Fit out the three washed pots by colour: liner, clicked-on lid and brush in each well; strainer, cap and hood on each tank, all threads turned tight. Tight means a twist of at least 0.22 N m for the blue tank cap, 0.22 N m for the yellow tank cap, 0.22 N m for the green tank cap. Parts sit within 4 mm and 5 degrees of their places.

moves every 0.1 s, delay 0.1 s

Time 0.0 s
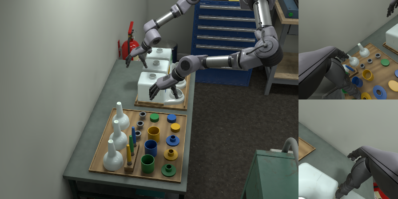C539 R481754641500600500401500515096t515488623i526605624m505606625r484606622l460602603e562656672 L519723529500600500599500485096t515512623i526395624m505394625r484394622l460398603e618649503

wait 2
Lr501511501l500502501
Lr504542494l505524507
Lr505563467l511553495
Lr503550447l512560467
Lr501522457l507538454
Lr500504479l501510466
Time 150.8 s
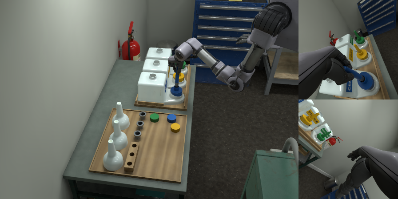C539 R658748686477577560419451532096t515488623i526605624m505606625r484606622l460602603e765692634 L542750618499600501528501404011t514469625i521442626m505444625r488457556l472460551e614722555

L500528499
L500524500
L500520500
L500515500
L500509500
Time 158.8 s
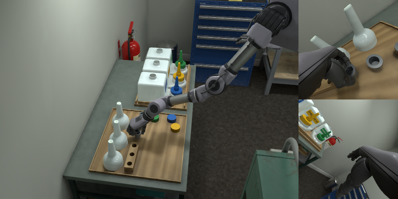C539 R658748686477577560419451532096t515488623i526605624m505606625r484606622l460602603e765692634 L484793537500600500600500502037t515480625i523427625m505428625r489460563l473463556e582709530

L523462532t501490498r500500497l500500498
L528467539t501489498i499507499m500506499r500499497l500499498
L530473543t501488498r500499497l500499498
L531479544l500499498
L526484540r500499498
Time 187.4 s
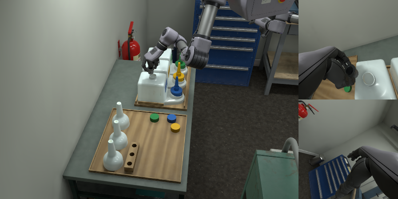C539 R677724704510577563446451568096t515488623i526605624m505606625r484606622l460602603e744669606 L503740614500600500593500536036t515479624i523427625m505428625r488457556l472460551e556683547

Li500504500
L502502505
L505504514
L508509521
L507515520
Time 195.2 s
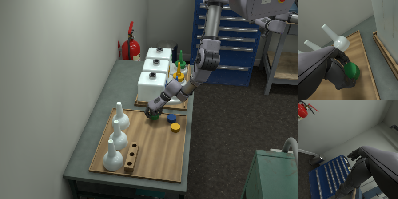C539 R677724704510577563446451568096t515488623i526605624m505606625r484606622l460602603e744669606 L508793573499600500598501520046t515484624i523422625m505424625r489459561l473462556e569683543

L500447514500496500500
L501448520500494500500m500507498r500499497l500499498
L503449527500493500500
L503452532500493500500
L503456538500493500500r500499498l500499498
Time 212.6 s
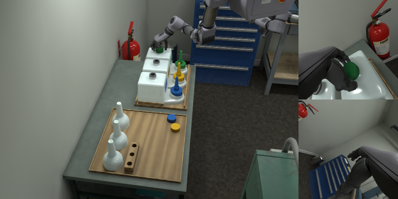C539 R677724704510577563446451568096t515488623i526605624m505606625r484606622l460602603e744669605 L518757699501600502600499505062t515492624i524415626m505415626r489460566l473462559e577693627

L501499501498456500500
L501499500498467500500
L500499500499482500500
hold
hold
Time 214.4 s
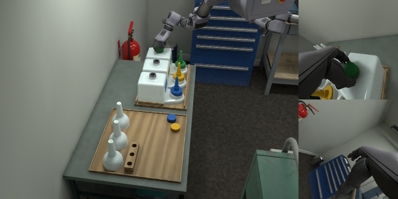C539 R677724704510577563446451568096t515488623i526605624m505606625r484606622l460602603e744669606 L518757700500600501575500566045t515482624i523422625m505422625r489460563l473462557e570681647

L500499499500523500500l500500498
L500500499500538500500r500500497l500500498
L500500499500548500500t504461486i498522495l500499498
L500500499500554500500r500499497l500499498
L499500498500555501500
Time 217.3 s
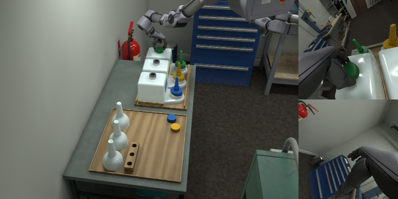C539 R677724704510577563446451568096t515488623i526605624m505606625r484606622l460602603e744669606 L517758699500600500407500463044t516482624i523423625m505423625r488458556l472459551e541676639

L500497500t501500500i500501500m500501500
L499498500500499500500t500501500i500499500m500499500
L499499500500496500500
L499499500500493500500t500499500i500499500m500499500
L500500500500490500500t500499500i500499500m500499500
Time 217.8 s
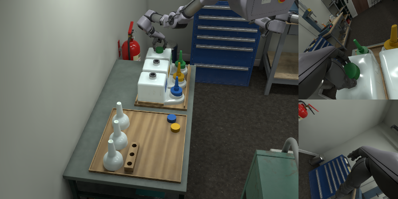C539 R677724704510577563446451568096t515488623i526605624m505606625r484606622l460602603e744669606 L517757699500600500408500460049t516486624i523421625m505421625r488458556l472459551e541677638

L500500500500483500500t500503500i500495500m500495500
L500501499500475500500t500508499i501492500m500492500r500502505l500501504
L501501498500464500500t500509500r500503506
L500501499500454500500t500504500i500497500m500497500r500502507l500501504
L501501499500449500500m500501500r500500505l500501504
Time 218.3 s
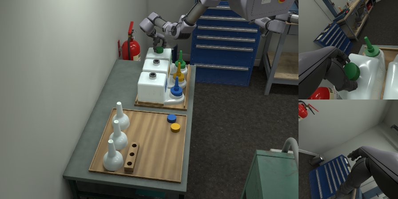C539 R677724704510577563446451568096t515488623i526605624m505606625r484606622l460602603e744669606 L517757699500600499434499424065t515493624i524413625m505414625r489460561l472460554e544687624

L501501500501447500500t500498500i500502500r500500504l500501504
L501501500501447500500l500501503
L501500500501448501500l500501502
L501500500500448501500
L501501500500447501500
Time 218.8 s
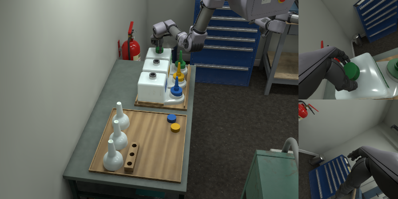C539 R677724704510577563446451568096t515488623i526605624m505606625r484606622l460602603e744669606 L517757699501600500522500402062t515492624i524415625m505415625r489460566l473462559e561697608

L501501501500448501500
L501501501500447501500
L501500502499448501500
L500500501499447501500
L501500502499446501500
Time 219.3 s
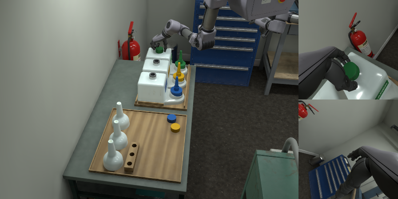C539 R677724703510577563446451568096t515488623i526605624m505606625r484606622l460602603e744669605 L517757699502600501591499459062t515492624i524415625m505415625r489460566l473462559e576697615

L501500501498447501500
L500500501498447501500
L500499501498449501500
L500499501498458500500
L501499501499468500500
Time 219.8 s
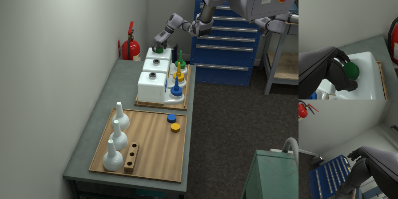C539 R677724704510577563446451568096t515488623i526605624m505606625r484606622l460602603e744669605 L517758699500600501588499547062t515492624i524415625m505415625r489460566l473462559e574688637

L500499500499482500500
hold
hold
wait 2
Lt500498500i500502500m500502500
Lt500495500i500505500m500505500
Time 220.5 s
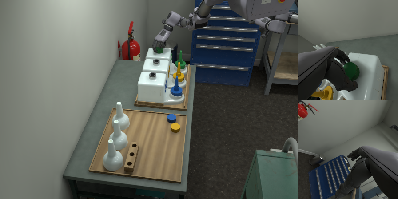C539 R677724704510577563446451568096t515488623i526605624m505606625r484606622l460602603e744669606 L517757699500600500576500565062t515492624i524415625m505415625r489460566l473462559e570681647

Lt500495500m500505500
Lt500495500i500505500m500505500
Lt500496500i500505500m500505500
Lt499496500i500505500m500505500
Lt499496500i500499500m500500499
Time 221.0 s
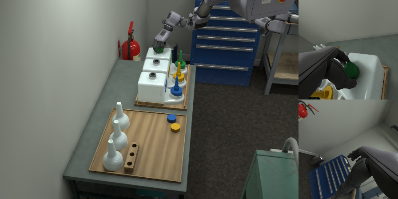C539 R677724704510577563446451568096t515488623i526605624m505606625r484606622l460602603e744669606 L517757699500600500576500565049t515485624i523421625m505422626r489460566l473462559e570681647

Lt500493500i500503500m500504499
Lt502478496i499511498m500511497r500499498l500500498
Lt503465490i498520496m500519494r500500497
L500500500500501500500t504461487i498522495m500521493r500500497l500500497
L500501500500511500500t504460486i498523495m500522493r500500497
L500501499500523500500r500500497l500500498
L501502499500537500500r500500497l500500498
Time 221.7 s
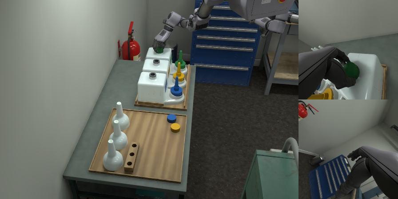C539 R677724704510577563446451568096t515488623i526605624m505606625r484606622l460602603e744669606 L517757700500600500582500557044t515482624i523422625m505423625r489460562l473462556e571682645

L500502499500548500500r500500497l500500498
L500503499500553500500
L500503499500555500500t505461486r500499498l500499498
L500503499500555500500
L501504498501555500500
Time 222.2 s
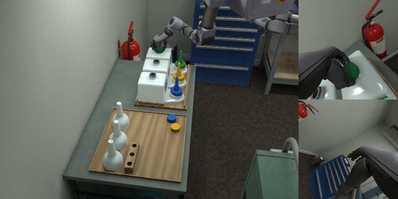C539 R677724704509577563446451568096t515488623i526605624m505606625r484606622l460602603e744669606 L517758699501600499597499476044t514482624i523423625m505423625r488459558l473462553e578695624

L501504499501554500500r500499499l500499498
L500504499501553500500
L501503499500544500500
L501503499500534499500r500499499l500499499
L501503499500525499500
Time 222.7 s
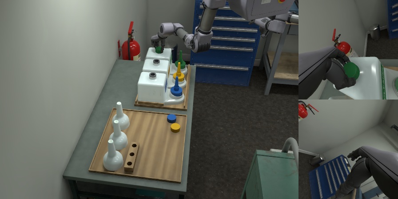C539 R677724704509577563446451568096t515488623i526605624m505606625r484606622l460602603e744669606 L517758699499600500545500411044t515482624i523423625m505424625r488458557l472461551e570698609

L501503499500521499500
L501503499500519499500
L501503499500517499500
L501503499500517499500
L501503499500518500500
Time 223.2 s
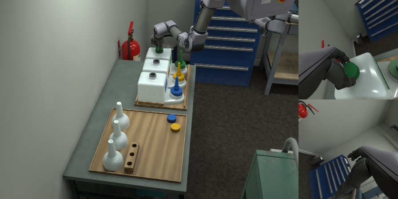C539 R677724704509577563446451568096t515488623i526605624m505606625r484606622l460602603e744669606 L517758699500600500512500401044t515482624i523423625m505424625r488457556l472460550e562697608

L501503499500517500500
L501503499500517499500
L501503499500517499500
L501503499500518499500
L502503499499518500500
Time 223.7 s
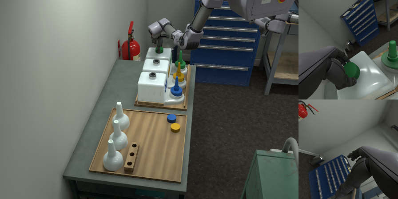C539 R677724704509577563446451568096t515488623i526605624m505606625r484606622l460602603e744669606 L517758699500600501482500402044t517483624i523423625m505425625r488457556l472460550e555695610

L502503499499517500500
L501501499500498500500
hold
L501501499t498460486m500519494
hold
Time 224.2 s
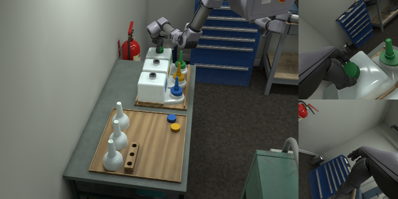C539 R677724703510577563446451568096t515488623i526605624m505606625r484606622l460602603e744669606 L517758699499600500475500403044t517483624i523423625m505425625r488457556l472460550e553694611

hold
hold
hold
hold
L499501500500501500500
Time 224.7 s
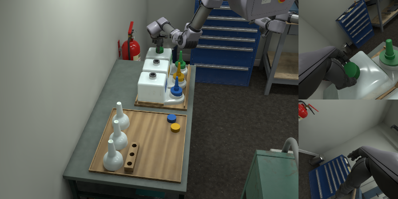C539 R677724704510577563446451568096t515488623i526605624m505606625r484606622l460602603e744669606 L517758699499600500475500403044t517482624i523423625m505425625r488457556l472460550e553694611

L500501499500503500500
L500501499500506500500
L501501499500508500500
L501501499500509499500
L501501499500509499500
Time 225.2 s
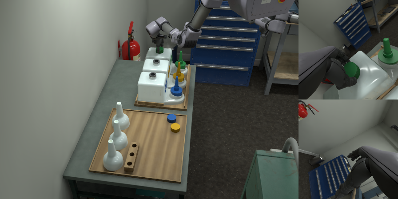C539 R677724704510577563446451568096t515488623i526605624m505606625r484606622l460602603e744669606 L517758699499600501468500405044t518482624i523422625m505425625r488457556l472460550e552694612

L500500500500498500500t498460486
L501500499
hold
hold
hold
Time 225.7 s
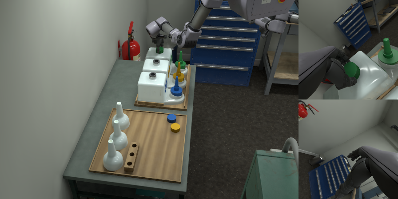C539 R677724704510577563446451568096t515488623i526605624m505606625r484606622l460602603e744669606 L517758699499600501470500405044t517482624i523422625m505424626r488457556l472460550e552694612

Lt498475494i499514498m500512497
Lt500496500i500502500m500502500
Lt500501500i500499500m500499500
hold
Lt499500500
Li500499500m500499500
Lt500503500i500497500m500497500
Lt499508499i501492499m500493499r500501504l500502504
Lt499509500i501491500m500491499r500501505l500501504
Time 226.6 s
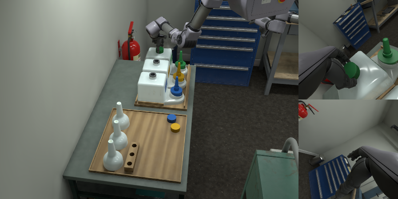C539 R677724704510577563446451568096t515488623i526605624m505606625r484606622l460602603e744669606 L517758699499600501469500405050t517485625i524419626m505421626r488457556l472460550e552694612

Lt498505500i500495500m500495500r500501505l500501504
Li500500501m500499500r500501505l500501505
Lt499499500i500503500r500501505
Li500503500r500501504l500501504
hold
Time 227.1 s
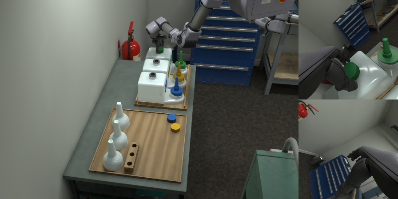C539 R677724704510577563446451568096t515488623i526605624m505606625r484606622l460602603e744669606 L517758699499600501469500405064t515493624i524413626m505414625r489459564l473462557e552694612

hold
L500489500t500502500i500498500m500498500
L500477499500499500500
L501463492500496500500
L502457483500492500500
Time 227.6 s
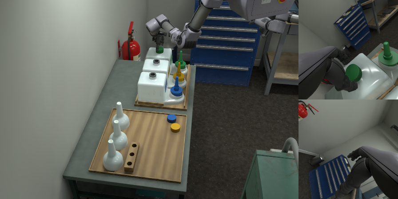C539 R677724704510577563446451568096t515488623i526605624m505606625r484606622l460602603e744669606 L517752699499600501470501405066t515494624i524413626m505413625r489460566l473462559e551694610

L503459472500487500500
L504470466500483500500
L505480463500480499500
L506485464500479499500
L505490464500479499500
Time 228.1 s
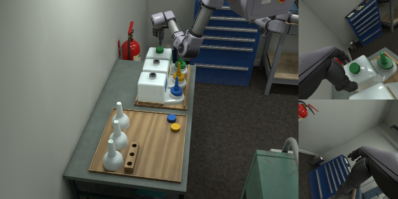C539 R677724704509577563446451568096t515488623i526605624m505606625r484606622l460602603e744669606 L519735684499600501497501400066t515494624i524412626m505413625r489460566l473462559e552696590

L505493465500480500500
L504495464499480500500
L505496464499479500500
L505498464500479500500
L505501463500480500500
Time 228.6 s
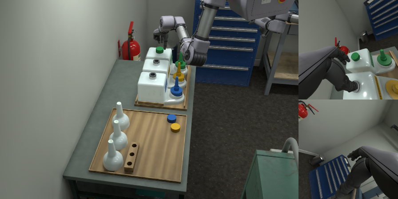C539 R677724704509577563446451568096t515488623i526605624m505606625r484606622l460602603e744669606 L522731666499600500533501406066t515494624i524412626m505413625r489460566l473462559e559694570

L505503463500480500500
L505504465500480500500
L505506464500479500500
L504508465500480500500
L505510465500480499500
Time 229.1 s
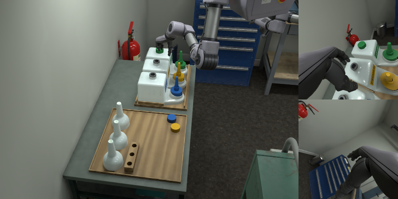C539 R677724704510577563446451568096t515488623i526605624m505606625r484606622l460602603e744669606 L524733647499600501564501423066t515494624i524412626m505413625r489460566l473462559e570690553

L505512465499480500500
L505513466499480500500
L505514466500479500500
L504515467500479500500
L504516467500480500500
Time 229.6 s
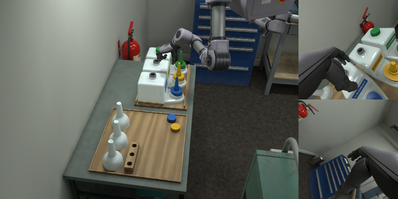C539 R677724704510577563446451568096t515488623i526605624m505606625r484606622l460602603e744669606 L527739629500600501587501451066t515494624i524412626m505413625r489460566l473462559e581684543

L504517468500480500500
L504518467500479500500
L504519468499479500500
L504518469499480500500
L504519469500480500500
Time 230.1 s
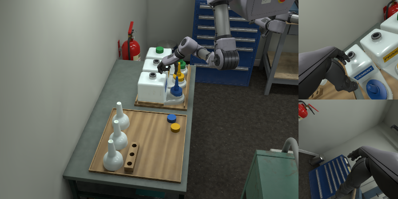C539 R677724704510577563446451568096t515488623i526605624m505606625r484606622l460602603e744669606 L529748613500600500599500485066t515494624i524412626m505413625r489460566l473462559e589680538

L505519469500479500500
L504519469500480500500
L504519469500480500500
L503520469500480500500
L504520470499479500500
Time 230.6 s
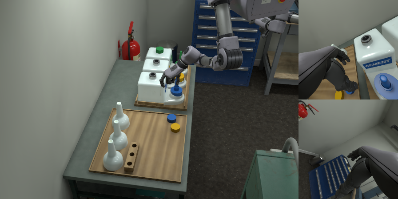C539 R677724704510577563446451568096t515488623i526605624m505606625r484606622l460602603e744669606 L531758597500600501598500521066t515494624i524412626m505413625r489460566l473462559e592677536

L504520470499479500500
L504519471500480500500
L504520470500480500500
L504520470500480500500
L504520470500480499500
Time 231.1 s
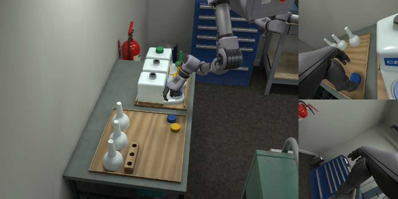C539 R677724704510577563446451568096t515488623i526605624m505606625r484606622l460602603e744669606 L533769581500600500583500555066t515494624i524412626m505413625r489460566l473462559e591677536

L504520470499480499500
L504521469499480500500
L505523467499480500500
L505525463500482500500
L505527460500485500500
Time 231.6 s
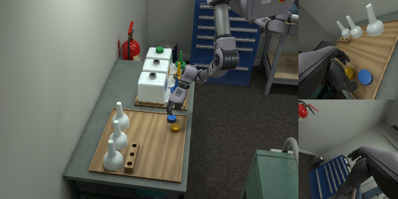C539 R677724704510577563446451568096t515488623i526605624m505606625r484606622l460602603e744669606 L536780565500600500559500581066t515494624i524412626m505413625r489460566l473462559e588678536

L505523466500491500500
L503516476500496499500
L501508488
hold
hold
